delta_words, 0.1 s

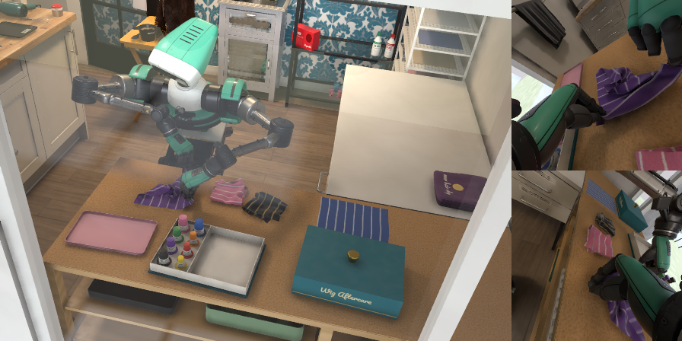R -196 1134 1566, 0 100 0, 84 0 -55, 0, tips 16 41 125, 24 47 124, 8 51 126, -10 43 56, -22 42 51. L -159 1140 1386, -9 100 1, 99 9 11, 0, tips 13 -44 125, 25 -47 125, 4 -49 127, -10 -43 56, -22 -42 51. Base. Camera 1993, 4 59 81, 100 -7 0

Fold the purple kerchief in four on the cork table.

R left 5 up 3 cw 1t501523490i497493497m497489494r500500500l500500500 L left 2 up 4 ccw 1t504477491i496509496m501512493r500500500l500500500 B500500500
